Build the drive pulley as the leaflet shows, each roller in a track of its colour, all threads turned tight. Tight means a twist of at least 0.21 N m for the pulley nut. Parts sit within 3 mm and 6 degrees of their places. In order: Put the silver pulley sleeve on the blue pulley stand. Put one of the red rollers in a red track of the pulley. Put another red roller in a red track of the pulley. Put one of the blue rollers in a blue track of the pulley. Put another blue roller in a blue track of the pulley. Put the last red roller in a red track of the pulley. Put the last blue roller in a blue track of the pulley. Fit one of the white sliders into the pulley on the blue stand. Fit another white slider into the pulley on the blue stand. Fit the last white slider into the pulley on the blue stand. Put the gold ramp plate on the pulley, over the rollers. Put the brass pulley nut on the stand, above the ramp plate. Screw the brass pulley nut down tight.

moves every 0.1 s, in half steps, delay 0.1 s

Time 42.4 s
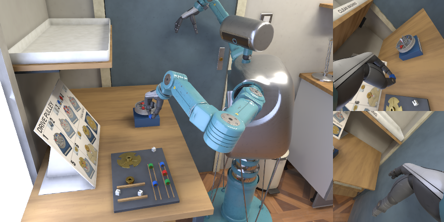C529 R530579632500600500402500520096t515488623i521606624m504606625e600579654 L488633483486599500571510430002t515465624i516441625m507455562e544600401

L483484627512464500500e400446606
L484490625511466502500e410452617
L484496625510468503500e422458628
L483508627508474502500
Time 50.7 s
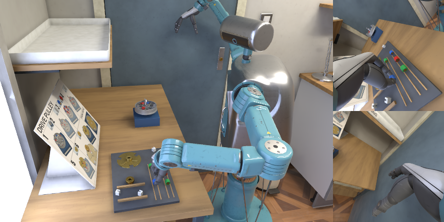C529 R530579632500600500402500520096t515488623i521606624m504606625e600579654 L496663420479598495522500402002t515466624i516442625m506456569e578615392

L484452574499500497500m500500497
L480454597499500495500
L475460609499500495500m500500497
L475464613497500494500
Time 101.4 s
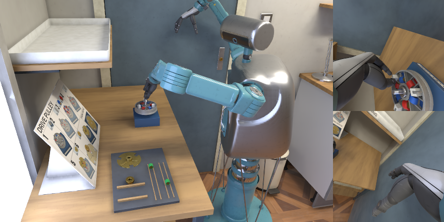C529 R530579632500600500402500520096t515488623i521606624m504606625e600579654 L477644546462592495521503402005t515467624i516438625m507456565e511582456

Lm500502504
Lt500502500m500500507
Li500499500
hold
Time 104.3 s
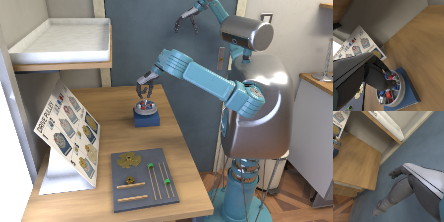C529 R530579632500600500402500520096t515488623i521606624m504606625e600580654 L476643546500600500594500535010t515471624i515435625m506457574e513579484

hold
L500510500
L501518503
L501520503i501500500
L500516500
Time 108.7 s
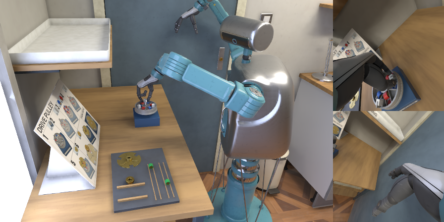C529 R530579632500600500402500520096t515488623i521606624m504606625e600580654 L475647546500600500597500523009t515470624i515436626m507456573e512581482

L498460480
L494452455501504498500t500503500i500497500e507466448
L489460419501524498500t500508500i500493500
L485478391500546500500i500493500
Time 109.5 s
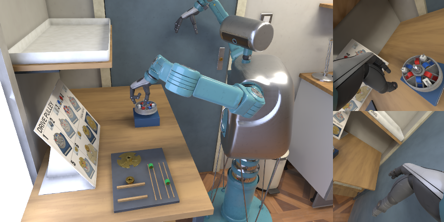C529 R530579632500600500402500520096t515488623i521606624m504606625e600580654 L472638516500600500597500474020t515478624i515429626m507456575e516578443

L489514412498572499500e540550401
L488516418500572500500e536550424
L488518421500572500500
L488518421500572500500e524558456
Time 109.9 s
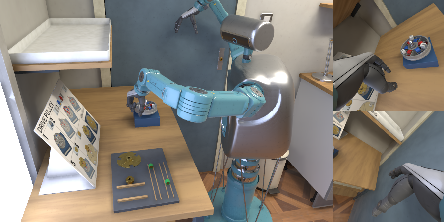C529 R530579632500600500402500520096t515488623i521606624m504606625e600579654 L470640500500600500574500433020t515478624i515429626m507456575e524589421

L487520416500572500500e511552474
L487524411500574500500e503544488
L489528405499576502500e497536498
L488536398499574502500e484528511
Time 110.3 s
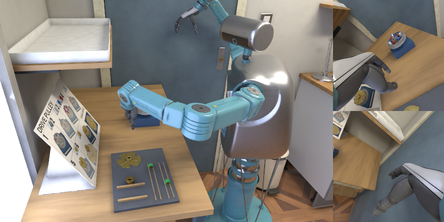C529 R530579632500600500402500520096t515488623i521606624m504606625e600580654 L467646479501600500524500403020t515478624i515429626m507456575e527600414

L487542397499560502500e486524512
L487546404500540500500e488518512
L493542426497520501500
L494536455497508501500
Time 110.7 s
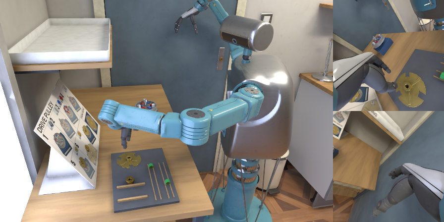C529 R530579632500600500402500520096t515488623i521606624m504606625e600580654 L464653460500600501488501401020t515478624i515429626m507456575e525605416

L496524479
hold
L500502500
hold
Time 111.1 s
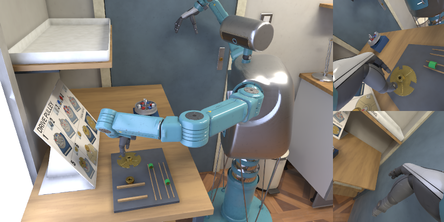C529 R530579632500600500402500520096t515488623i521606624m504606625e600580654 L464659454500600501485501401020t515478624i515429626m507456575e525607416

hold
L507508500
L514518496
L514526496
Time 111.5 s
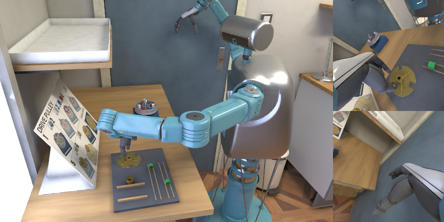C529 R530579632500600500402500520096t515488623i521606624m504606625e600580654 L464659454500600500485500401020t515478624i515429626m507456575e525607416

L511528497
L505528499
L503524499t501497500i500503500
L503514499t501495500i500506500
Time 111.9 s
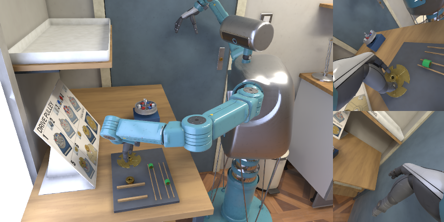C529 R530579632500600500402500520096t515488623i521606624m504606625e600580654 L467666453500600500485500401020t515478624i515429626m507456575e527610414

L500504500t500495500
Lt500496500i500506500
L500500500498500499500t500497500i500501499
Lt500497500
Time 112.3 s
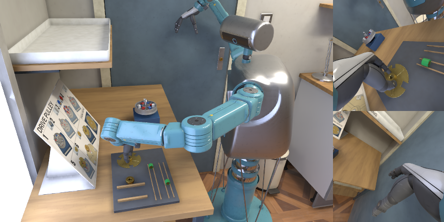C529 R530579632500600500402500520096t515488623i521606624m504606625e600580654 L467667453500600500485500401013t515473624i515433626m507456575e527610414

Lt500499500i500505499
Lt500496499i501510499m500500498
Lt501492498i502514497m500500497
Lt501489497i502513496m500500497
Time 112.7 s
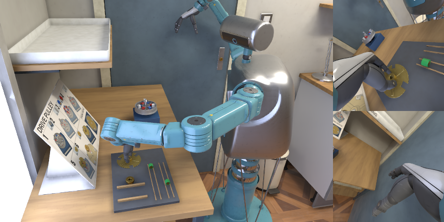C529 R530579632500600500402500520096t515488623i521606624m504606625e600580654 L467667453500600499485500401012t515472624i515435626m507456574e527610414

Li502511497m500500497
L500490500t500493499i500506499m500500497
L500476504t500494499i500505499m500500497
L502460524m500500497
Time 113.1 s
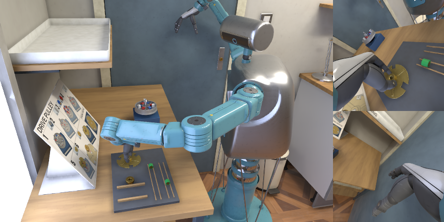C529 R530579632500600500402500520096t515488623i521606624m504606625e600580654 L467666453500600499485499401011t515472624i516436626m507456570e527610414

L507450551500498500500m500500497
L512446579500488500500t500493498i501507498m500500497e499474502
L513444600500476500500t500492498i501508498m500500497e498470503
L514446610500464500500t501490497i502509497m500500497e497472505
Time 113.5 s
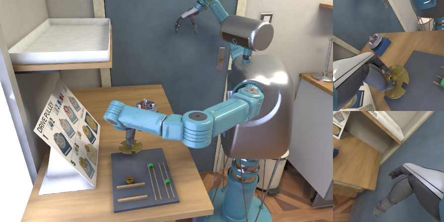C529 R530579632500600500402500520096t515488623i521606624m504606625e600580654 L468657463500600499488499401011t515472624i515436626m507456567e527606414

L515450613502456501500t501489497i502510497e496474507
L515452616502452501500t501488497i502512497m500499498e492468514
L517454617503448499500e481462528
L516458619501448498500e477450540
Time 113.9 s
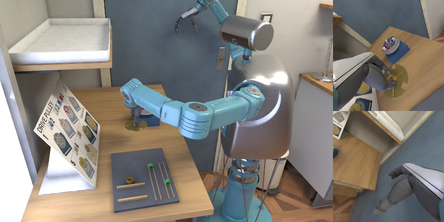C529 R530579632500600500402500520096t515488623i521606624m504606625e600580654 L471645491500600499523499403011t515472624i516436626m507455563e525600416

L514462618500448500500
L515464620502452501500
L515470620503458499500
L515478613503470499500e470454589
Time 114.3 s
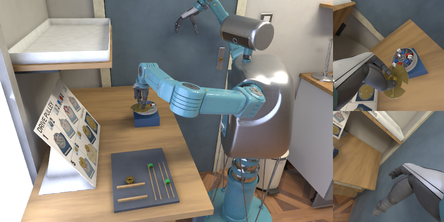C529 R530579632500600500402500520096t515488623i521606624m504606625e600579654 L475637516500600499556499417011t515472624i516437626m507455563e519588428

L513488600502480501500e478462585
L509504571e484482563
L505514542
L501514517
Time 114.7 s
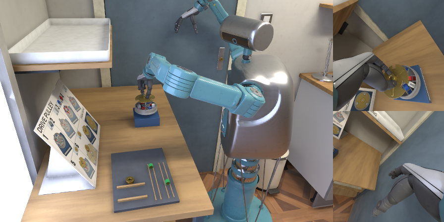C529 R530579633500600500402500520096t515488623i521606624m504606625e600580654 L477636535500600499565500424011t515472624i516437626m507455563e514581446

hold
hold
hold
L502502501
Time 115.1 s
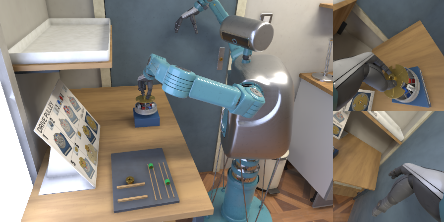C529 R530579632500600500402500520096t515488623i521606624m504606625e600580654 L477637536500600500565500424011t515472624i516437626m507455563e513582448

L503506502501498503500
L503510502501496505500
L502510501
L503510499
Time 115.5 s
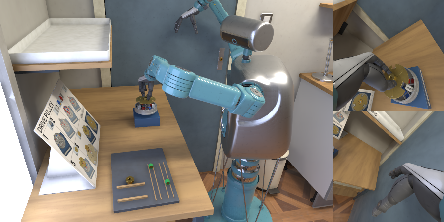C529 R530579632500600500402500520096t515488623i521606624m504606625e600580654 L478639537497600500567502426011t515472624i516437626m507455563e513582448

L501510498
L500510500
L500510500
L500512500
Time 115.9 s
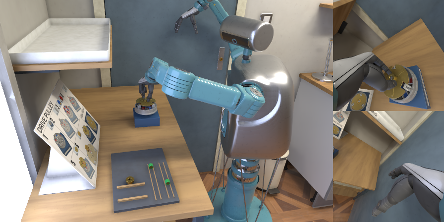C529 R530579632500600500402500520096t515488623i521606624m504606625e600580654 L478641537497600500567502426011t515472624i516437626m507455563e512583448

L500510500
L500508500
L500508500
L500508500
